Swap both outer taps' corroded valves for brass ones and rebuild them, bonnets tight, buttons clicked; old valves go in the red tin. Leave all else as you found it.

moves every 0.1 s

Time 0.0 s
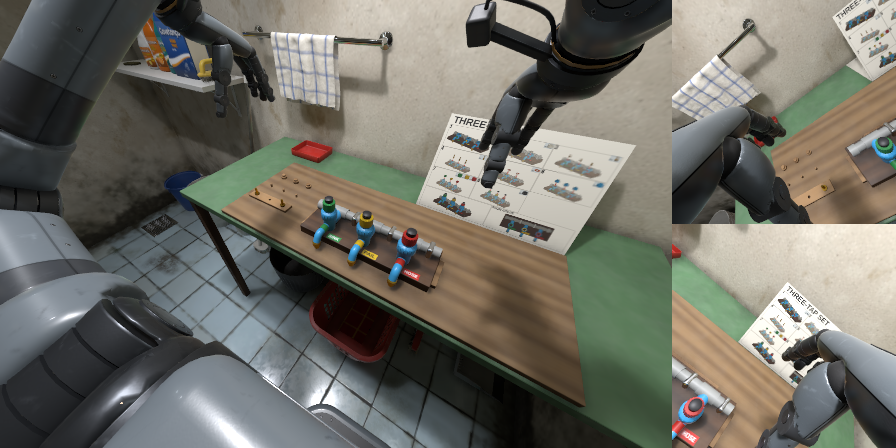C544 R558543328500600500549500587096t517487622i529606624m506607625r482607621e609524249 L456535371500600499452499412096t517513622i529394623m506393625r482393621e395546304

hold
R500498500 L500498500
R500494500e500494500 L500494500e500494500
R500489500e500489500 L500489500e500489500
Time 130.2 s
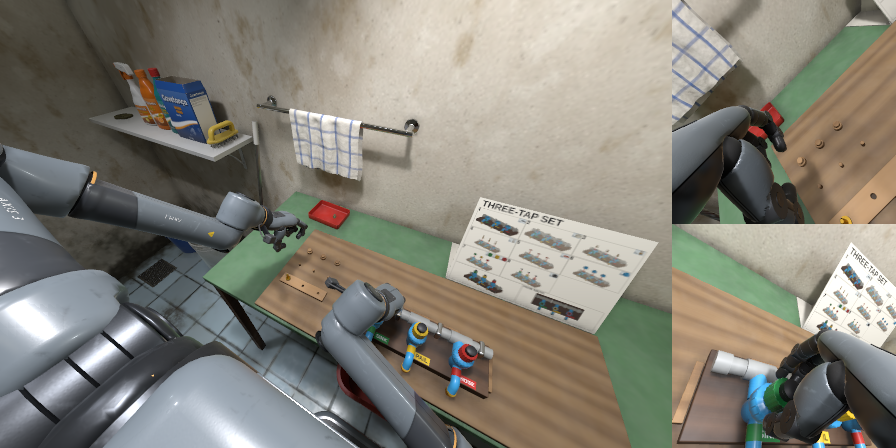C544 R528645316500600499578500563040t517518624i526575625m506573625r487540567e559624230 L464632365500600500438500421022t518480608i526427609m506456575r487460566e399527299

R500522499t500503500i500496500
R501513499t501500500m500499500
Rt502508498i499494498m500497499r500500499
Rt501509498m500497499r500500497 L500500500
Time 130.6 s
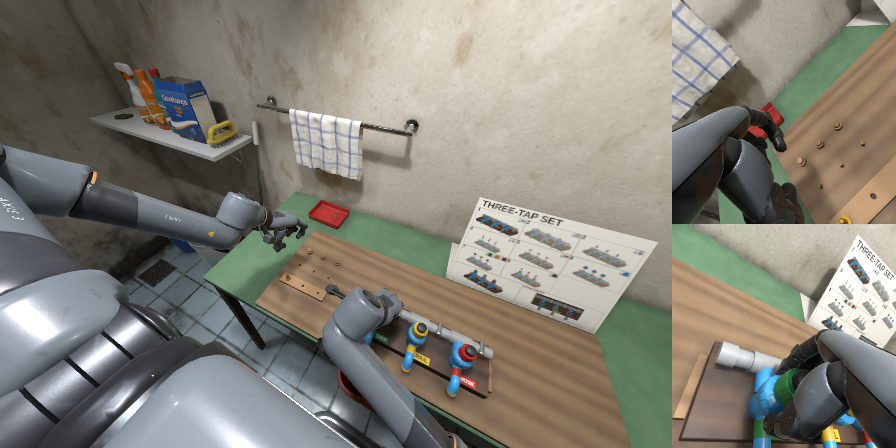C544 R528651316500600499578500563037t516518624i526573625m506571624r487540566e559624228 L464632365500600500438500421022t518480608i526427609m506456575r487460566e399527299

Rt501512498i499493499m500495499
Rt501513498i499493499r500500497
Rt502513498i499492499r500500497
Rt502514498i499491499m500495499
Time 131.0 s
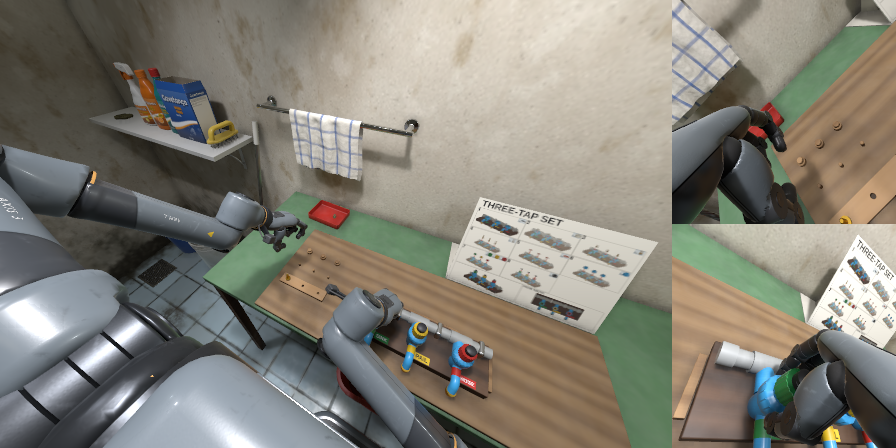C544 R528651316500600500578500563036t516519623i526572625m506570624r487540562e559624228 L464632365500600500438500421022t518480608i526427609m506456575r487460566e399527299

Rt502516497i499491498m500495498r500501498
hold
Rt502517497i499490498m500494498r500501498
Rt502519496r500501497
Rt502520496i499489498
R500500500500499500500t503519496r500501498
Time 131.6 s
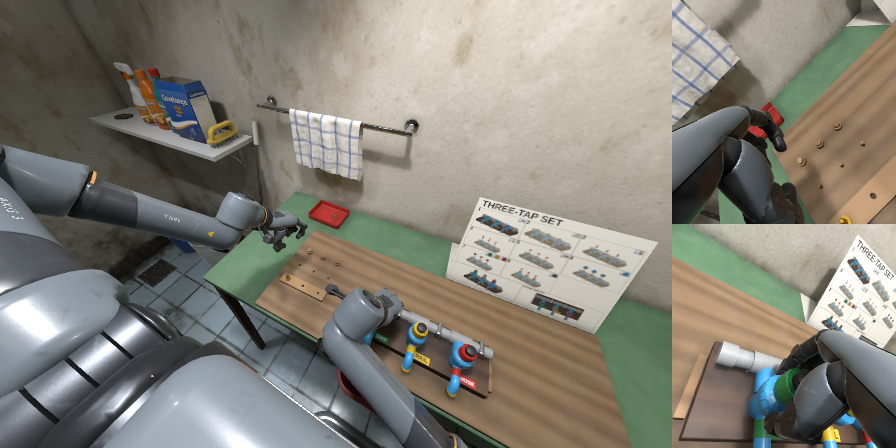C544 R528651316500600500578500563035t516519623i526572625m506570624r487542558e559624228 L464632365500600500438500421022t518480608i526427609m506456575r487460566e399527299

R500500500500492500500t503518497i499490498
R500500500500484500500e520498496
R500500501500472500500t502517497r500500499
R500500501500462500500t501515497i499490498m500495498
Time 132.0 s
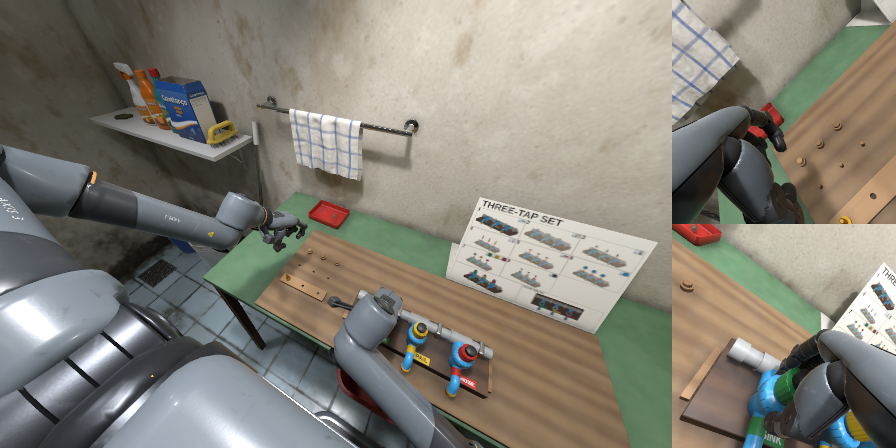C544 R528651316500600499554500584035t516519624i526572625m506570624r486543557e567623226 L464632365500600500438500421022t518480608i526427609m506456575r487460566e399527299

R501500500500455500500t502514497i499491498e549488490
R501500500500451500500t502514498m500496499
R501499500500449500500t501513498
R501499500500449501500t501515497i499490498m500495498e549468505
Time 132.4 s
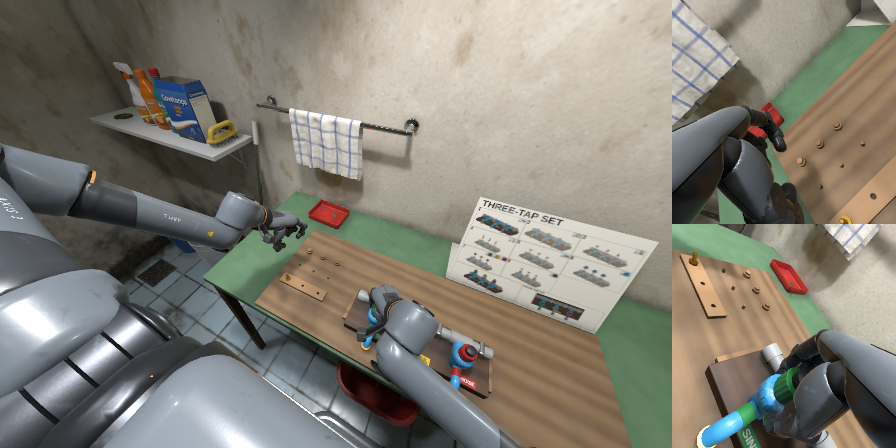C544 R528651316501600500484501599036t517520624i526573625m506571624r486542556e588616224 L464632365500600500438500421022t518480608i526427609m506456575r487460566e399526299

R500499500500449501500i499489498m500494498
R501498500500449500500
R501498500500449500500t501515497m500493498
R501498500500449501500
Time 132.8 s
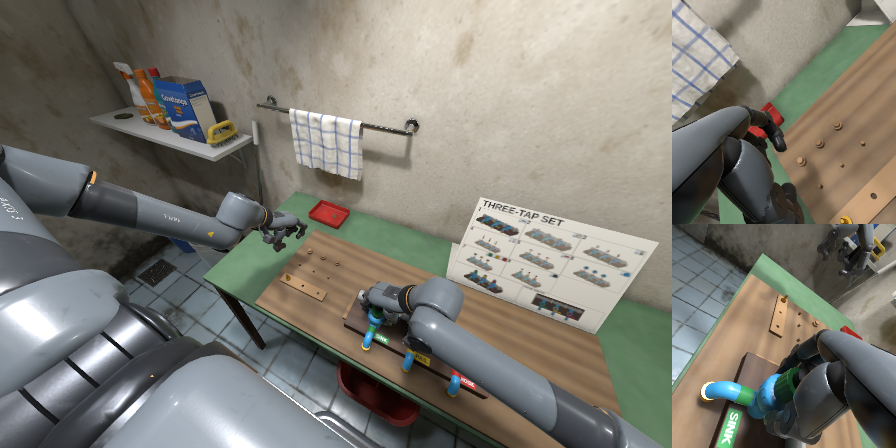C544 R528651316501600500420501560036t517520623i526574625m506571624r486542556e605598233 L464632365500600500438500421022t518480608i526427609m506456575r487460566e399526299

R501498501499450500500e507464539
R501498501499450500500
R501498500499449500500t500513498m500493498
R501498500500448500500
